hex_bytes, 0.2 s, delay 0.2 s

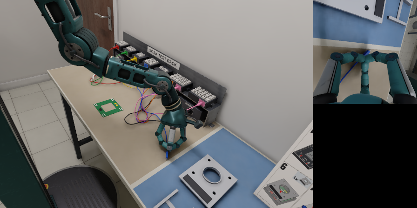R 95 529 437, -7 88 -47, -93 -23 -29, 0, tips 0 -8 138, 6 4 137, -9 5 136. Base. Camera 554, 6 60 80, 100 -9 0

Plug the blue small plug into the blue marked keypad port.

7DB8148187F67AE851E328007CE80082C8167FF7CC81D802800800800
